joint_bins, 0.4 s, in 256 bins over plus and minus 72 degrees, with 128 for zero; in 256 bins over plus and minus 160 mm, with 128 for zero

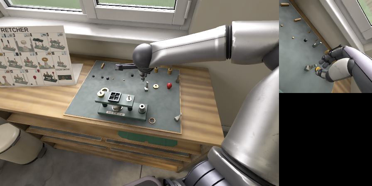R joints 149 40 32 117 83 62 -85, 501 -185 949, 0 0 -100, 87 -50 0, 12, tips 13 28 105, 21 52 106, 6 53 105, -8 34 54. Torso joints 682. Base. Head -20 51. Camera 122 -27 1349, 59 -21 -78, -34 -94 0

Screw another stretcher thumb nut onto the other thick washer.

120 143 116 121 112 104 102 126 128 125 128 128 132 127 128 132 128 128 128 128 128 128 128 128 128 128
